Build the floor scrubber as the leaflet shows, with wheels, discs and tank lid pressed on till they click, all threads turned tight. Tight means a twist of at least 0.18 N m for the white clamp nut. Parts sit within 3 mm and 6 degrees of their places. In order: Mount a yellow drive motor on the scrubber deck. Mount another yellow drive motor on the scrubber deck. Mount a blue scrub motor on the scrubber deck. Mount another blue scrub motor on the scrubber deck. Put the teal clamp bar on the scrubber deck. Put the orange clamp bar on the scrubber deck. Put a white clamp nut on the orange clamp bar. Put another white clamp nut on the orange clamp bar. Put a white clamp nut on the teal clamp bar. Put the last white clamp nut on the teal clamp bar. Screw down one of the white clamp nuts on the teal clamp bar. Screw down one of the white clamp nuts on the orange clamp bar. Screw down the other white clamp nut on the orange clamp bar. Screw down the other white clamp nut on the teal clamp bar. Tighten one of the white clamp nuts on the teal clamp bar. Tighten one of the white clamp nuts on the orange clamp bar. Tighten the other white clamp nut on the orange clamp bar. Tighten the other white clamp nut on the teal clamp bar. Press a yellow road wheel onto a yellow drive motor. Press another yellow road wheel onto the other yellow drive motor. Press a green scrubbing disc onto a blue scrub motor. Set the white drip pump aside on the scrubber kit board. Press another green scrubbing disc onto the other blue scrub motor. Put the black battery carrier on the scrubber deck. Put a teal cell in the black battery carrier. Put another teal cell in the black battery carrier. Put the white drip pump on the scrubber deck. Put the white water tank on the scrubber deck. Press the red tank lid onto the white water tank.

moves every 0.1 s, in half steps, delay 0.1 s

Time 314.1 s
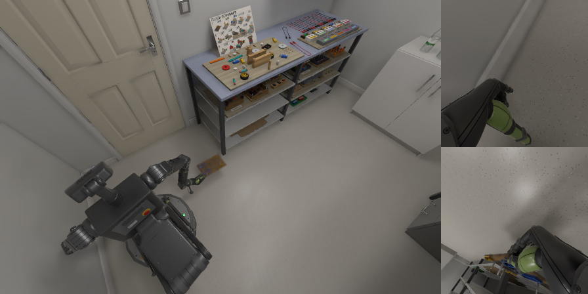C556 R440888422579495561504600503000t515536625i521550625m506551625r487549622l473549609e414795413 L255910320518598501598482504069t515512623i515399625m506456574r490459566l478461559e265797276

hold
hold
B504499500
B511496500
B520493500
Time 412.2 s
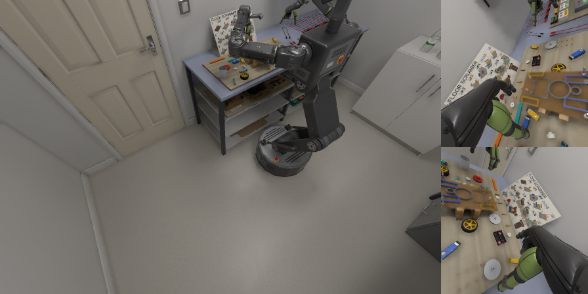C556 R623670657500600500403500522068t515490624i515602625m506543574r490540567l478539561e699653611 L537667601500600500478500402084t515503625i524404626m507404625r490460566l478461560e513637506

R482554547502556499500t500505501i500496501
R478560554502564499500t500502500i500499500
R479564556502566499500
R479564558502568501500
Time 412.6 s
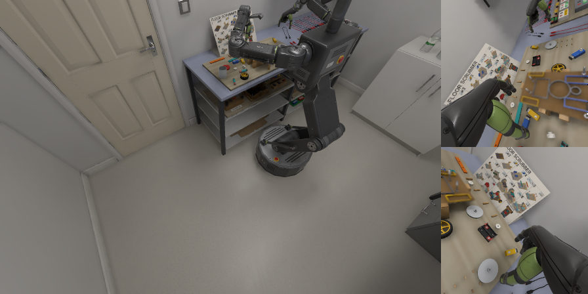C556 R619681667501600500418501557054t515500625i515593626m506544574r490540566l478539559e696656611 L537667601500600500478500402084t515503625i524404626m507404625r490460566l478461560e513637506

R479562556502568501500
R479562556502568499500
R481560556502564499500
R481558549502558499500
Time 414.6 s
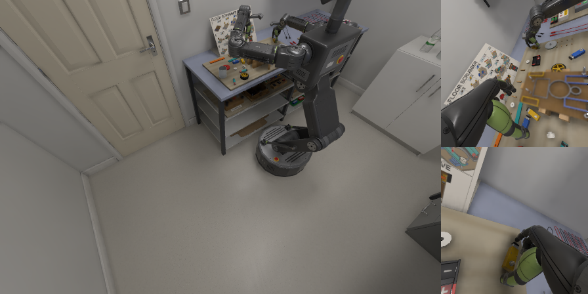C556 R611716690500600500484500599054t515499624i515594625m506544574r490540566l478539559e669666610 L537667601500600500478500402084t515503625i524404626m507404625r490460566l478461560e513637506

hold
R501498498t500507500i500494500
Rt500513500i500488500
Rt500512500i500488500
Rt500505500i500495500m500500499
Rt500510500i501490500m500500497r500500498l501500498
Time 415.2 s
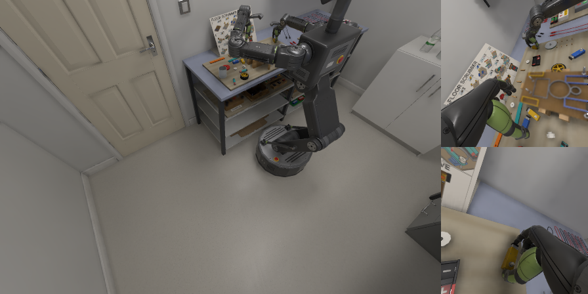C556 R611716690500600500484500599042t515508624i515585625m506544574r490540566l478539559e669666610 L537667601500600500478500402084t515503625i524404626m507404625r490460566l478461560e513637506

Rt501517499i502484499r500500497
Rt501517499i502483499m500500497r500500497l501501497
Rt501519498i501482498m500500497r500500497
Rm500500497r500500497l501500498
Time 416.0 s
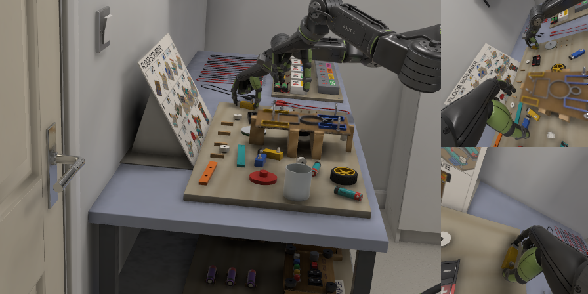C520 R525655776500600500413500550040t515510624i515585625m506544567r491540559l479540554e624605771 L547606663500600500562500421084t515503625i524404626m507404625r490460566l478461560e605576584

R511452481499476502500e509484526
R517456468499460502500
R523472460500446500500m500501498r499501499l500501499
R523488455500440500500
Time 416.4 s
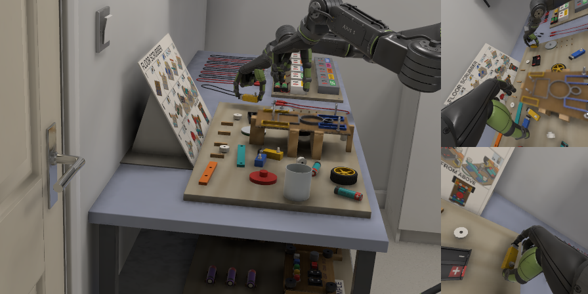C520 R527647771500600500404499529040t515510624i515585625m506544564r491541557l479541552e627603776 L547606663500600500562500421084t515503625i524404626m507404625r490460566l478461560e605576584

R523494453500438500500
R525498454500438500500r500502499l500500499
R523496453500438500500
R525498454498438499500
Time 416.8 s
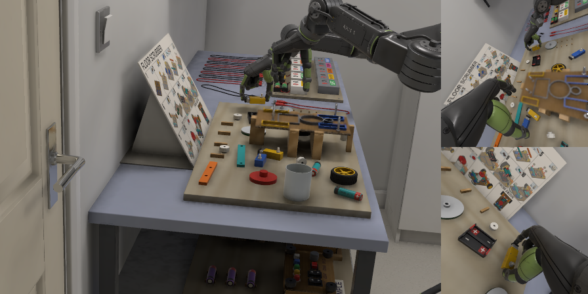C520 R532646761499600501401499483040t515510624i515585625m506545563r490542556l478542551e631604780 L547606663500600500562500421084t515503625i524404626m507404625r490460566l478461560e605576584

R525496454498438499500
R523498455500438500500
R523498453500438500500
R525496454500438500500
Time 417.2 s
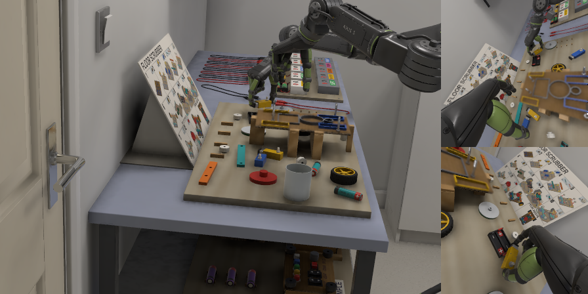C520 R537647751500600500420500441040t515510624i515585625m506545563r490543556l478542551e630605779 L547606663500600500562500421084t515503625i524404626m507404625r490460566l478461560e605576584

R525496454500438500500
R523496455500438500500
R523496455500440500500
R522498457500442500500
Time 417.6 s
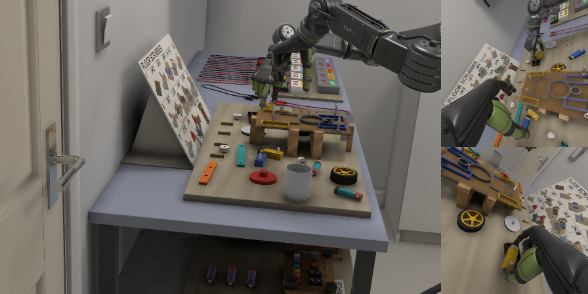C520 R541646742500600500455499411040t515510624i515585625m506545563r490543556l478542551e625604773 L547606663500600500562500421084t515503625i524404626m507404625r490460566l478461560e605576584

R521502459500444500500
R520506460502448501500
R519510465502454501500
R515522474500466500500
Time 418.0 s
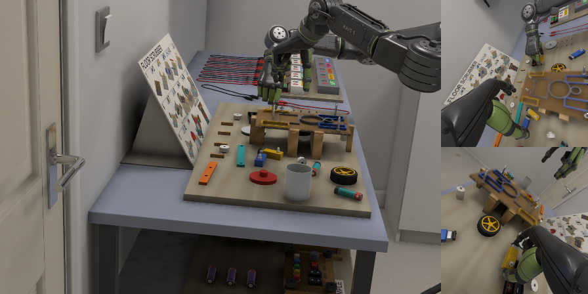C520 R545648733499600500494500400040t515510624i515585625m506545563r490543556l478542551e618601764 L547606663500600500562500421084t515503625i524404626m507404625r490460566l478461560e605576584

R510530485500480500500
R507520493500490500500
hold
hold
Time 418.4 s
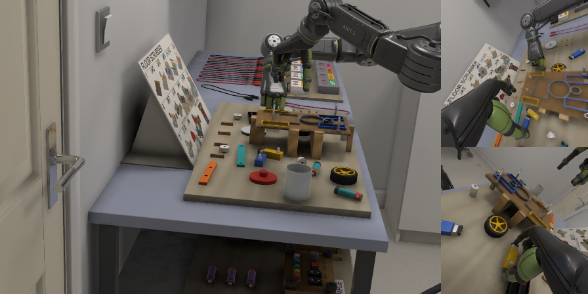C520 R547653730500600500508500400040t515510624i515585625m506545563r490543556l478542551e616601758 L547606663500600500562500421084t515503625i524404626m507404625r490460566l478461560e605576584

hold
hold
hold
R503498502
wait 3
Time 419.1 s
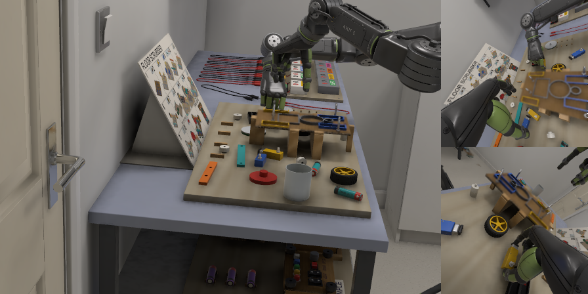C520 R547653730500600500508500400040t515510624i515585625m506545563r490543556l478542551e615601758 L547606663500600500562500421084t515503625i524404626m507404625r490460566l478461560e605576584

R504498501
R504502501
R504506501
R504506498
R504506498
R503506499
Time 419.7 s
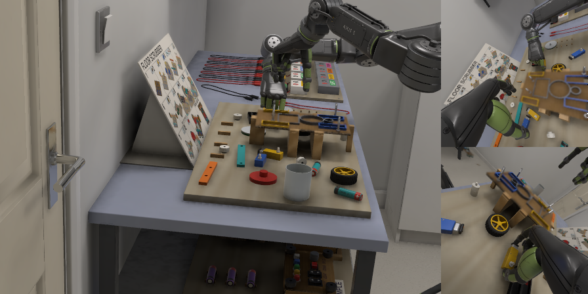C520 R547654730500600500508500400040t515510624i515585625m506545563r490543556l478542551e616601757 L547606663500600500562500421084t515503625i524404626m507404625r490460566l478461560e605576584

R504504501
R504496501
hold
R503498499
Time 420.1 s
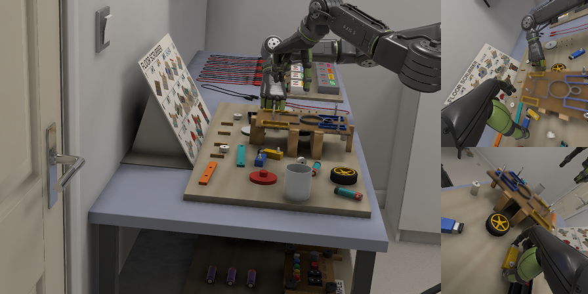C520 R547655730499600500508500400040t515510624i515584625m506545563r490543556l478542551e615602757 L547606663500600500562500421084t515503625i524404626m507404625r490460566l478461560e605576584

hold
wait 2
R504496501t501514499i501486499
Rt500505500i500495500
Rt500499500i500501500
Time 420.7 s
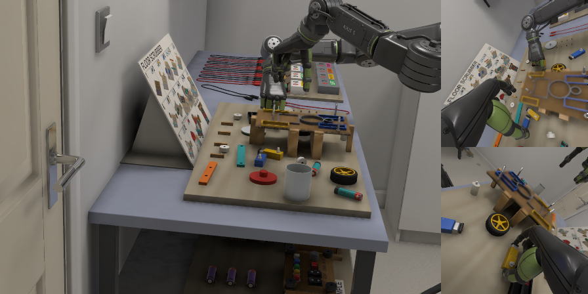C520 R547655730500600500508500400041t515509624i515585625m506545563r490543556l478542551e615602757 L547606663500600500562500421084t515503625i524404626m507404625r490460566l478461560e605576584

R503494499t500497500i500503500
R503480499t500495500i500505500
R504466498t500494500i500505500m500499505r500498504l500499504
R506462499t500496500m500498507r500499504l500499503
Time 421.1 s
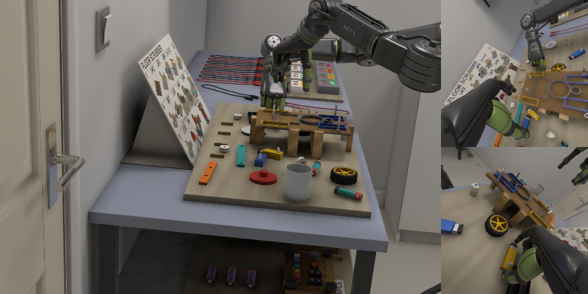C520 R547652730499600500508500400047t515505624i514589625m506545563r490543556l478542551e615601757 L547606663500600500562500421084t515503625i524404626m507404625r490460566l478461560e605576584

R504466501t500499500i501501500m500498507r500498507l501498506
R504480501m500500506r500500504l501499503
Rm500501504r500501503l500500503
Rm500501503r500500502l500500502
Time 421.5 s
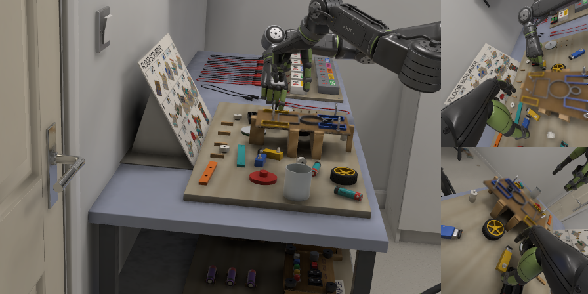C520 R547647730499600500508500400049t515503624i515591625m506543572r490541563l478540557e616600759 L547606663500600500562500421084t515503625i524404626m507404625r490460566l478461560e605576584

hold
hold
Rr500499501l501500501 Lt500501500i499499500m499506500
Lt500504499i496495499m498526492
Rr500499501 Lt500507499i493493499m498547471
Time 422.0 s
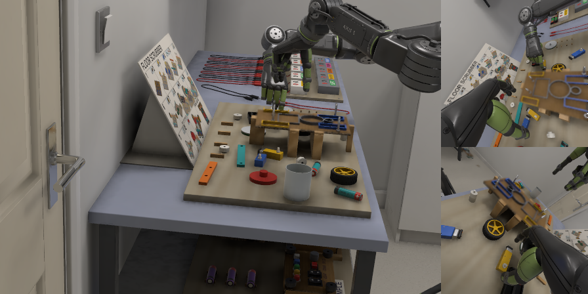C520 R547647730499600500508500400050t515503624i515591625m506544574r490540565l479539559e616600759 L547606663500600500562500421083t515504625i523403626m506408625r490460566l478461560e605576584

Rr500500501 Lt500508498i493493498m500542455
Lt500505499i497496499m500522464
Li497498499m501506483
R503496499 Li499498499m501502493
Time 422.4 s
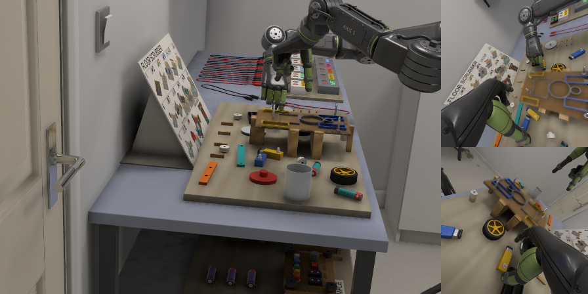C520 R547647730500600500508500400050t515503624i515591625m506544574r490540566l479540559e616600759 L547606663500600500562500421071t515512623i516396624m506455580r490460566l478461560e605576584

Lm500501495
R506494502500502500500 L502500504t500495501i500505501
R522480508500512500500 L504506522498506506500t500489501i500510501
R539464514500524500500 L507512543495510511500t500494501i500507501
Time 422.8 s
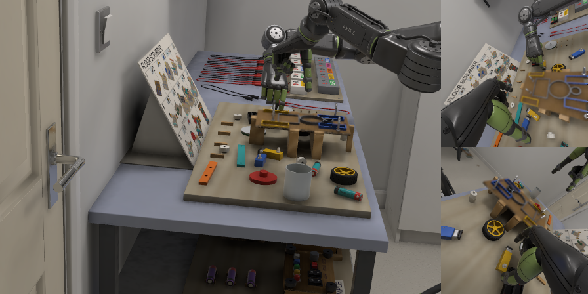C520 R547646730500600500506500400050t515503624i515591625m506544574r490540566l479540559e616600760 L547607664500600500561500421066t515509624i515398625m506456575r490460566l478461560e605576584

R549454521500530500500 L509516557494514513500t500493501i500508501m500500499r500500499l500500499
R560442526500538500500 L509522574493518517500t500499500i500502500r499500500l501500500
R568430528498546499500 L510528587492520522500t500493501i500508501r500500499l501500499
R579420530498552499500 L511532600491524523500t500488501i500512501m501500497r500500497l501500497e475506568
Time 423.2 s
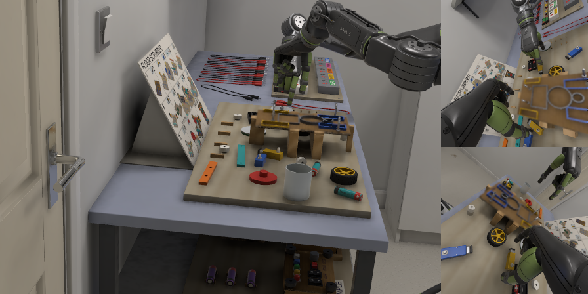C520 R558635735499600501480500402050t515503624i515591625m506544574r490540566l479540559e628605776 L548611678488599496551503414055t515502625i515407625m506456574r490460566l479461560e602577591

R587414533498556499500 L511534607492526526500t500500499i500498500m500500501r500500501l500500501
R592408536498560499500 L512538613491528528500t500504499l500500501
R590408535499560497500 L512540613490528529500m500500502r500500502
R577420529499552497500 L511540614490528529500
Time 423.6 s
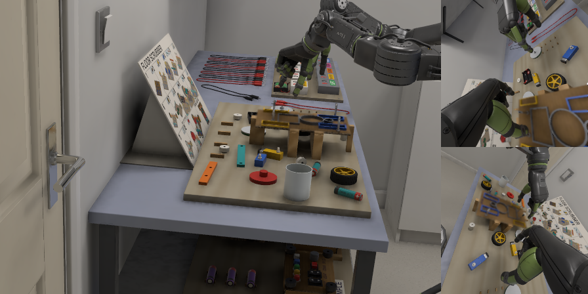C520 R576617743499600500441499419050t515503624i515591625m506544574r490540566l479540559e646603794 L550619701469595493533504406052t515499624i515407626m506457574r490460566l479461559e597579608

R561438520499540497500e550460537 L509538613491528528500e495514599
R536462511499524497500 L508546601492526526500e501514593
R515482503 L509554586493522524500e508526581
L507562561496516517500
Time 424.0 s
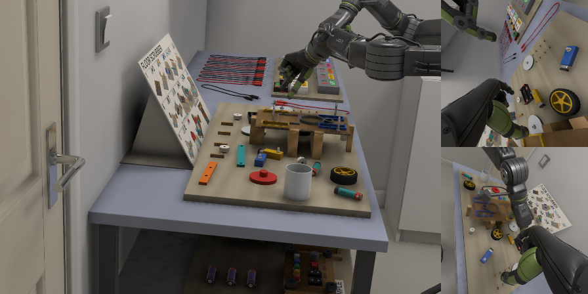C520 R587606748500600500423500437050t515503624i515591625m506544574r490540566l479540559e658595803 L551629725449586495513501401054t515500624i515406626m506457574r490460566l479461559e596583628

R501498496500500500500 L503568534499510509500
L502568511499504504500
L503562502
L504540498
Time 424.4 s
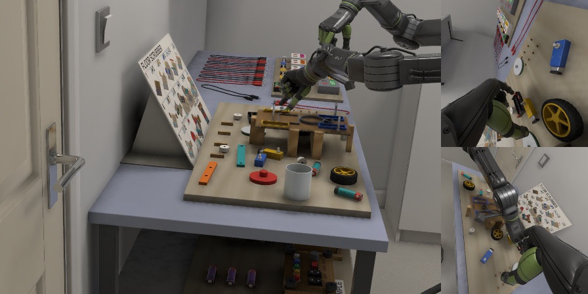C520 R587606748500600500422500437050t515503624i515591625m506544574r490540566l479540559e658595803 L551644732444583496507500400054t515500624i515406626m506457574r490460566l479461559e599591637

L502516497
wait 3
L502498497
hold
R501498496
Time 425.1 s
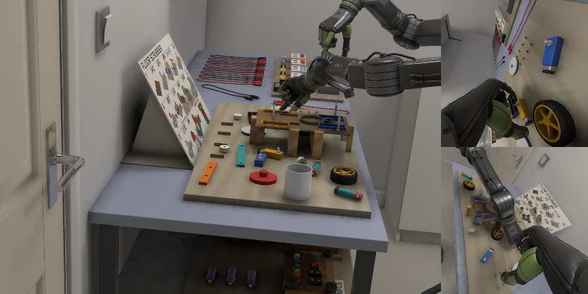C520 R587606748500600500422500437050t515503624i515591625m506544574r490540566l479540559e658595803 L551648732444583496507500400054t515500624i515406626m506457574r490460566l479461559e600594638

L501496496
hold
L502496497
hold
L501500498
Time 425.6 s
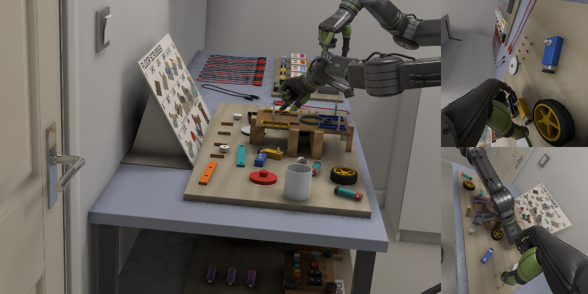C520 R587606747500600500422500437050t515503624i515591625m506544574r490540566l479540559e657595803 L551647732444583496507500400054t515500624i515406626m506457574r490460566l479461559e599594638

L498508496500496500500
L496516495500494500500
L493518495
L491516496502498501500
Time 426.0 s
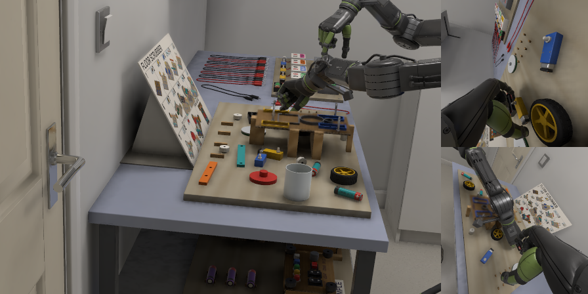C520 R587606747500600500422500437050t515503624i515591625m506544574r490540566l479540559e658595803 L550650732444583495509500400054t515500624i515406626m506457574r490460566l479461559e600596638

L491514496
L493512495
L497506498
hold
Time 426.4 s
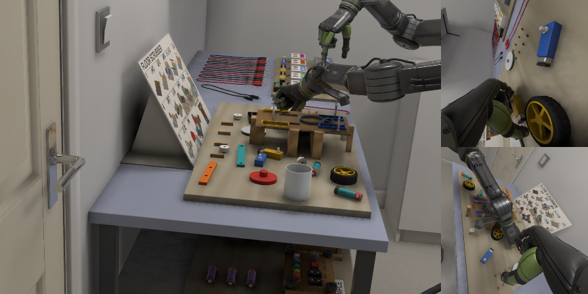C520 R587606747500600500422500437050t515503624i515591625m506544574r490540566l479540559e658595803 L548654731444583495510501400054t515500624i515406626m506457574r490460566l479461559e601598639

hold
Lt500499500i500501500
Lt500488500i500511500
hold
Lt500489500i500510500
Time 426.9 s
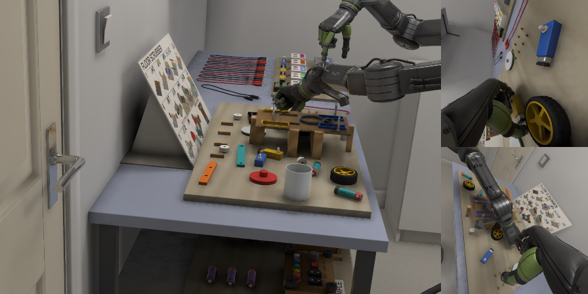C520 R587606747500600500422500437050t515503624i515591625m506544574r490540566l479540559e658595803 L548654731444583495510501400044t515494625i515413626m506457574r490460566l479461559e601598639

Lt500498500i500502500m500500499
Lt500492500i500509500m500500497r500500497l500500498
Lt501485499i501516499l501500497
Lt501484499m500500497r500500497
Lt501482498i501518498m500500497r500500497l501499497
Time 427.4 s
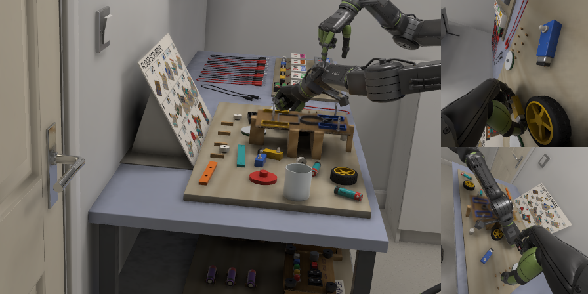C520 R587606747500600500422500437050t515503624i515591625m506544574r490540566l479540559e658595803 L548654731444583495510501400040t515491625i515415626m506456572r490460564l479461558e601598639

Lt501482498m500500497r500500497
Lm500500497r500500497l500500498
Lm500500497r500500497l500500498
L502476497
